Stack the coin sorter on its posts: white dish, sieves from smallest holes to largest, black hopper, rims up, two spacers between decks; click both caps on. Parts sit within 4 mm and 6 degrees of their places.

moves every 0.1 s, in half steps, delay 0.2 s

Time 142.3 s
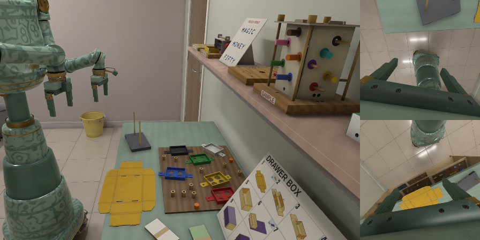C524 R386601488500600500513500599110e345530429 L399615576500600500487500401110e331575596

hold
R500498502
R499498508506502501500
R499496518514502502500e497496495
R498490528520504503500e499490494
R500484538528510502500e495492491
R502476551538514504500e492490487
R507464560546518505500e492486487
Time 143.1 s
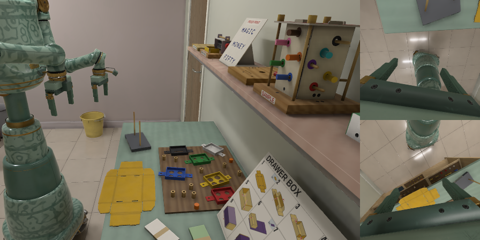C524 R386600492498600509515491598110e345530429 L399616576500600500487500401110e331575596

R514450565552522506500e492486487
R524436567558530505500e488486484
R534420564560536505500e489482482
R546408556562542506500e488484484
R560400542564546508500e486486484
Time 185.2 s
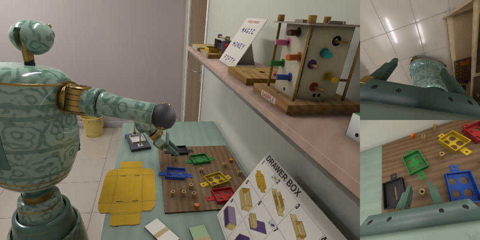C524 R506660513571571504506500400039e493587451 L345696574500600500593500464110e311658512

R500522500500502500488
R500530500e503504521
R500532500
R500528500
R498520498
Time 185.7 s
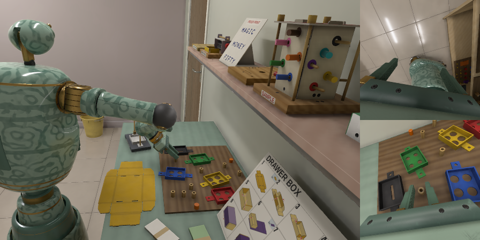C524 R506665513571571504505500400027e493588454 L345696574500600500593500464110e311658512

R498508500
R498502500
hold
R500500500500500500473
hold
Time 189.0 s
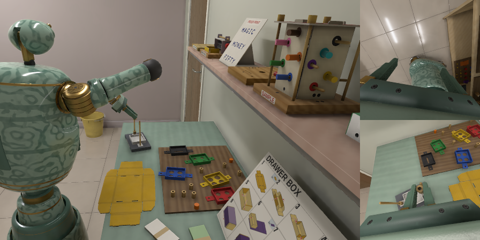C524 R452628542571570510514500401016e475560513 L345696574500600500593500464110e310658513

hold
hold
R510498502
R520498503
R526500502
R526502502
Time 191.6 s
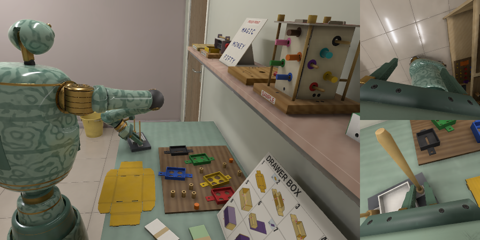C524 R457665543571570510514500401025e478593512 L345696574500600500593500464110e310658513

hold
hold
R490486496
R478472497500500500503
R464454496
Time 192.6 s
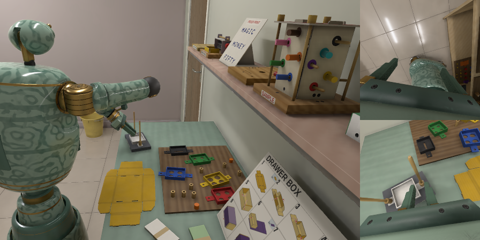C524 R448649542570571507510501400029e473580519 L345696574500600500593500464110e310658513

R517422497498532500500
R533440495500534500505e510448473
R550460490500536500500e524472463
R563476484500536500507
R574492481500536498500
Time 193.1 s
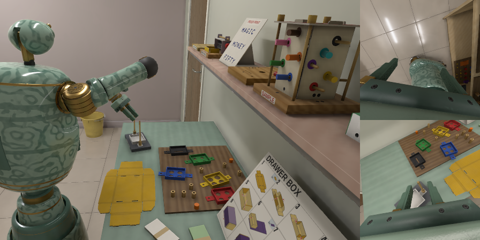C524 R452628542570571487482500402038e470558517 L345696574500600500593500464110e310658513

R580506478500536498506
R587518475500536500500
R591524474500534500507e540532454
R591526474500534498500e535538455
R591526474500536498507
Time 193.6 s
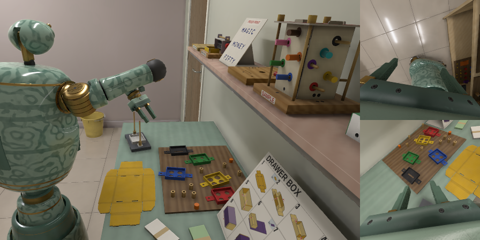C524 R474629536561571464449500414058e480558505 L345696574500600500593500464110e310658513

R593526474500536500500
R593528474500534500508
R593530472500532498500
R594534470500532498509
R592538470502532498500
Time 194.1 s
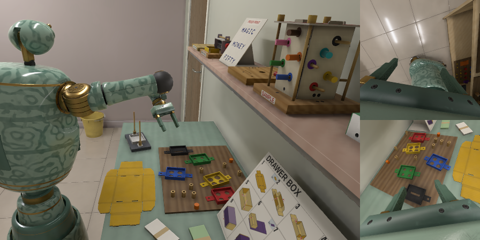C524 R500637529545571445423500436073e488568494 L345696574500600500593500464110e311658512

R590540468502530498511
R588544465500526498500
R582548466500522498507
R567550470500516498500
R550550476502510498500
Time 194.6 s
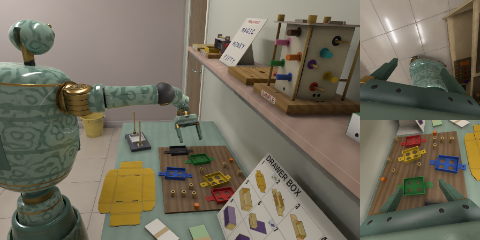C524 R525648520527570434408500462100e490579492 L345696574500600500593500464110e311658512

R528542486502506498500
R511530496
R502518502
R500508502
hold
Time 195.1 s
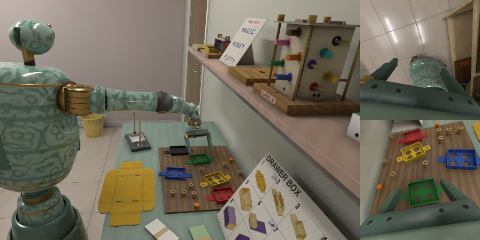C524 R535659515522571433405501470100e487590496 L345696574500600500593500464110e311658512

hold
hold
R500510498500500502497
R501524496498500502496
R500532498
R498534500500498500497
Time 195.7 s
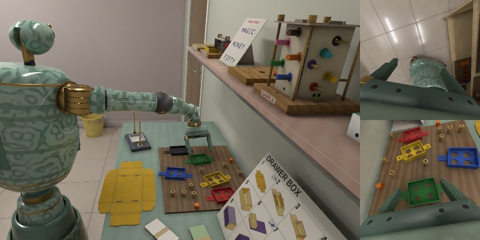C524 R535661515522571433405500469098e487591497 L345696574500600500593500464110e311658513

R498530500
R500520498500500500497
R500510500
R500502500500500498497
hold
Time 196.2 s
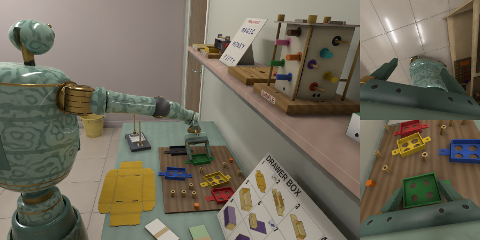C524 R535669515522570432405499469090e484597500 L345696574500600500593500464110e311658513

R500500498500500500500
hold
hold
hold
hold
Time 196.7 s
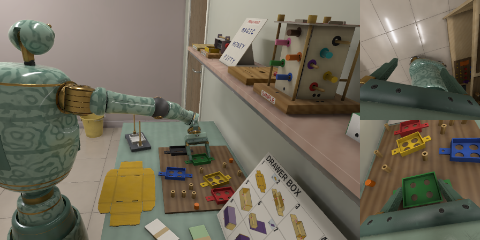C524 R535670515522570432405500469088e483598500 L345696574500600500593500464110e311658513

hold
R498492500
R498480500
R498462500
R493450503500496500500
R483446505500490500500
R472450512500486500500
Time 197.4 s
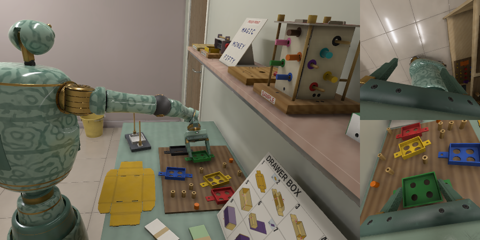C524 R534664515523570433405500468088e485594498 L345696574500600500593500464110e311658513

R459458518500478500500
R446464522500472502500
R439464525500468502500
R437462527500466500500
R437462527500466500500
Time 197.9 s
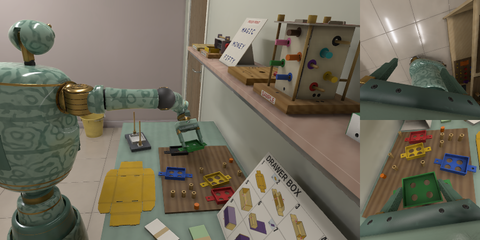C524 R525653519534571438412500452088e490583489 L345696574500600500593500464110e311658513

R435462528498466502500
R435462528498466502500
R435462528500466500500
R435464528500466500500
R435462528498466500500
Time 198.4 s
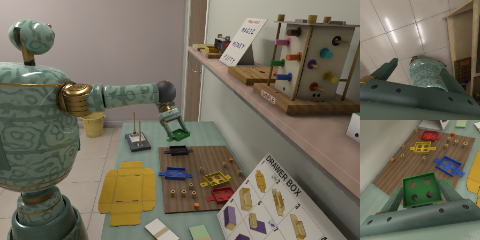C524 R506641527554571455436500423088e491576486 L345696574500600500593500464110e311658513

R437464529498466500500
R435466530500466502500
R435466530500466502500
R433470528500464500500
R433474530500464500500
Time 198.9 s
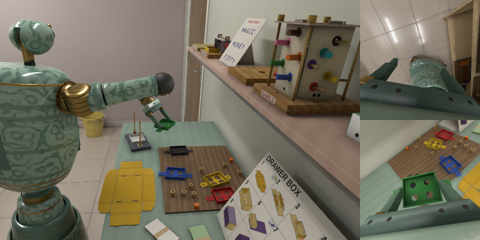C524 R488631536566571475465500406088e489569491 L345696574500600500593500464110e311658513

R433478530500466500500
R431482530500466500500
R428486531500466502500
R428490531500466502500
R428492531500466500500
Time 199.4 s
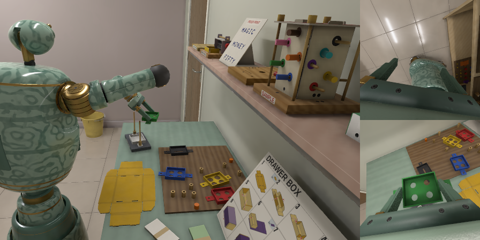C524 R469625544571570499498500400088e484563500 L345696574500600500593500464110e311658513

R430496532500466500500
R431500530500466500500e473510540
R439506525500470500500e478520535
R452512521500476500500
R470516513500486502500
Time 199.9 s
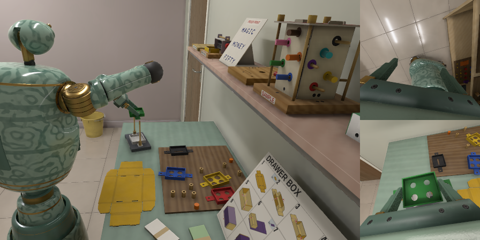C524 R450624552568570521530500405088e476562512 L345696574500600500593500464110e310658513

R483518507500492502500
R491512503
R498506500
hold
hold
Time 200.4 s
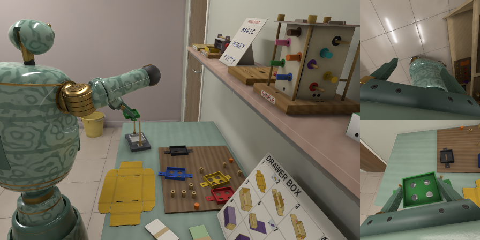C524 R444628555565571528540500408088e473566517 L345696574500600500593500464110e310658513

hold
R512498504
R523500510502500498500
R530502513
R528504513
R519506507
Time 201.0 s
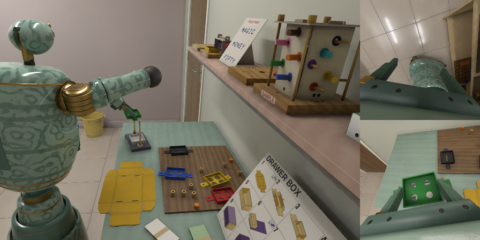C524 R446628556565571528540500408088e475568515 L345696574500600500593500464110e310658513

R508508503
R502510500
R500512498
hold
R498502500
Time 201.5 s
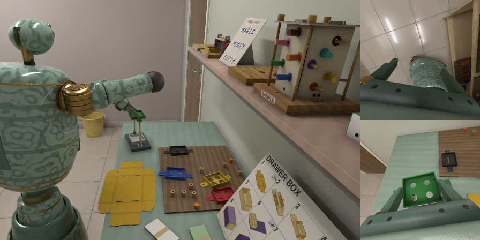C524 R451630558565570528540500408088e478573512 L345696574500600500593500464110e310658513

hold
hold
R500512498
R500528498
R500548500e499544504
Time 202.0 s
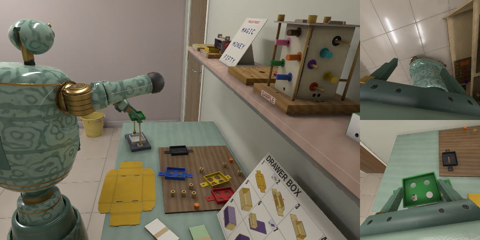C524 R450632559565570528540500408088e478573513 L345696574500600500593500464110e310658513

R498562500e497558504
R500572500
R500574498
R500570498
R498558500
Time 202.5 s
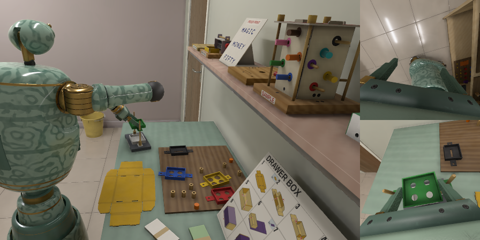C524 R450644559565570528540500408088e477585513 L345696574500600500593500464110e310658513

R498540500
R498524498500500500508
R500512498
hold
hold
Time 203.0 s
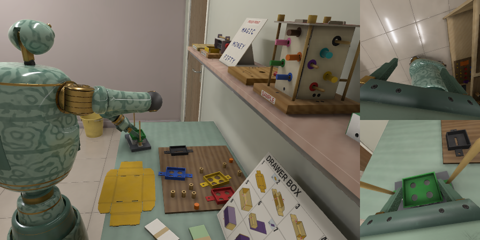C524 R450660558565570528540500408096e476596513 L345696574500600500593500464110e310658513

hold
hold
R491490494
R481476491
R474462486
R467458479
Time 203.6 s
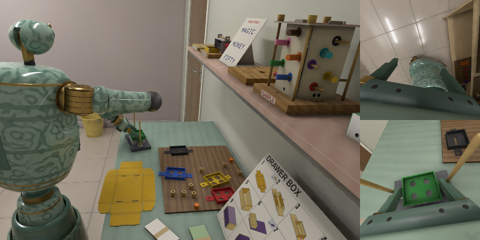C524 R449659558565570528540500408096e475595514 L345696574500600500593500464110e310658513

R473466467500504500500
R485478455500508500493
R500490435500512500500
R513500419498518500493
R526506409498522500500
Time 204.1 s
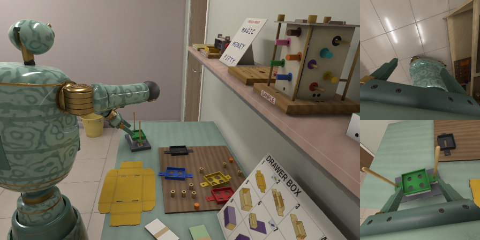C524 R443651549566570526536501407089e472585519 L345696574500600500593500464110e310658513

R539506407500524500493e524488473
R554506411500526500500e540498452
R567506421498526500495e554500429
R579506433498526500500e562504404
R589504447500524500496e561508380
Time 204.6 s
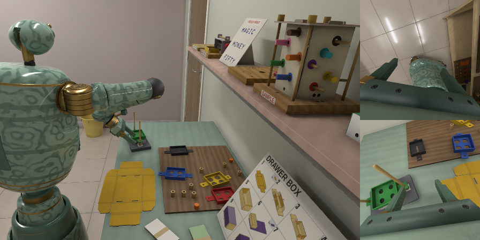C524 R454652525570570512516501401070e478580513 L345696574500600500593500464110e311658513

R595504462500522500500e551512370
R599502473498522498496e538512374
R600500481500522498500e524508388
R601502486500520500497
R603502488500518500500
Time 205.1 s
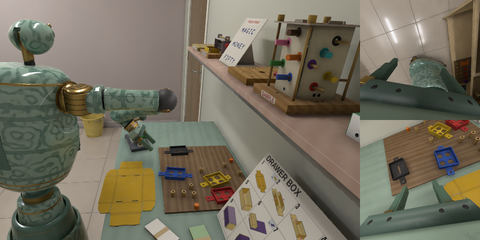C524 R479653514571570496494500400062e492582481 L345696574500600500593500464110e310658513

R601500488500518498497
R601500488500520498500
R601500488500520500496
R601500488502518500500
R601500488502518498497
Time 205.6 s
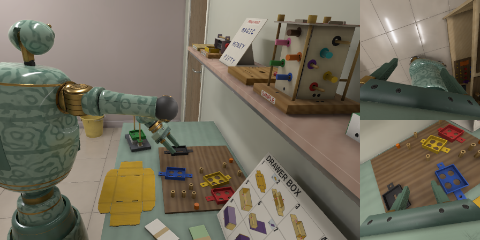C524 R504654511569570483477500403056e494583461 L345696574500600500593500464110e311658512

R601500489500520498500
R601500489500520500497
R599500491502518500500e503494523
R599502489500518498496
R601500491500518498500
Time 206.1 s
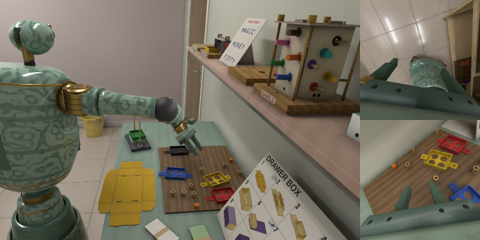C524 R535655506564571469457499410046e494583458 L345696574500600500593500464110e311658512

R597502491502518500500
R582508493502516498500
R563514496500512498500
R538518500500506498500
R518518503502502498500
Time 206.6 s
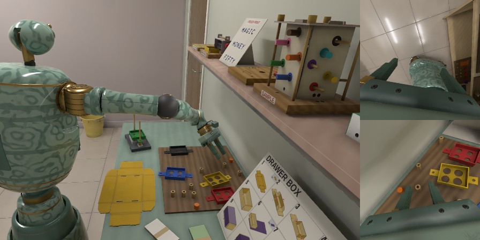C524 R561657503558570459442500418042e494584469 L345696574500600500593500464110e311658512

R506512503
R502506502500500500500
R500502502
hold
hold
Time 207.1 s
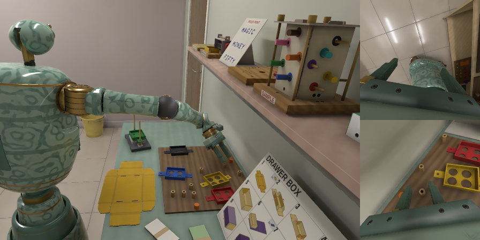C524 R565660503557570458440500420042e493588476 L345696574500600500593500464110e311658512

R500510500500500500489
R500520500500500500485
R500528500
R500532500
R498528500
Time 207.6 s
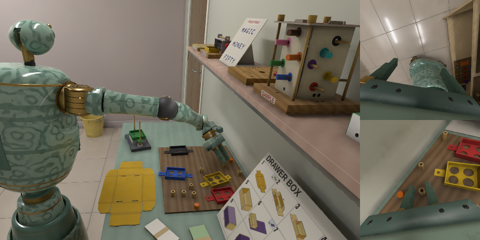C524 R565664503557570458440500420027e493589477 L345696574500600500593500464110e311658512

R498518500
R500508500
hold
hold
R498498500500500500473
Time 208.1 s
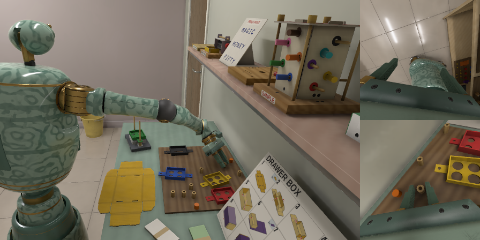C524 R565669503557570458440500420027e492593480 L345696574500600500593500464110e311658512

hold
hold
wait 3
R500490500
R500480500
R496464501
